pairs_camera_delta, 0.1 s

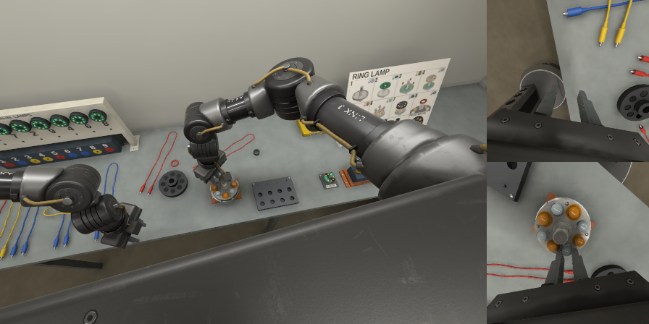R -107 58 751, 0 50 86, -56 72 -42, 16. L -333 222 648, 0 50 86, 20 -85 49, 38. Base. Head -15 60. Camera 1545, 0 -50 -87

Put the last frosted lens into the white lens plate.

R: position x=+0 y=+3 z=+6 rotation rx=+0.1 ry=-0.1 rz=+0.0 grip=-3 | L: position x=+0 y=+0 z=+0 | base forward=+0 left=+0 turn_left=+0.0
